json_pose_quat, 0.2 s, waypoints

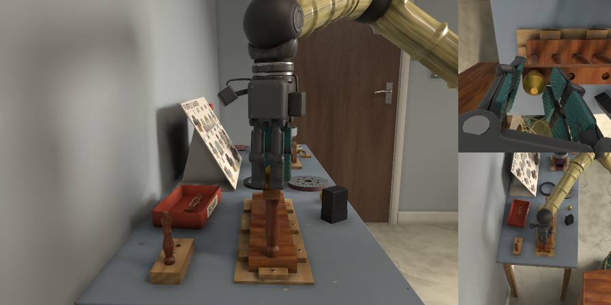R 730 85 174, 1 -1 -100, -32 -95 0, 36. Camera 759 611 321, 7 -98 -21, -100 -7 -3
{"arm": {"position": [0.730, 0.085, 0.174], "rotation": [0.002, 0.987, -0.160, 0.006], "gripper": 0.036}}

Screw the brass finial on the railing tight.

{"arm": {"position": [0.730, 0.084, 0.175], "rotation": [0.002, 0.997, 0.076, 0.002]}}
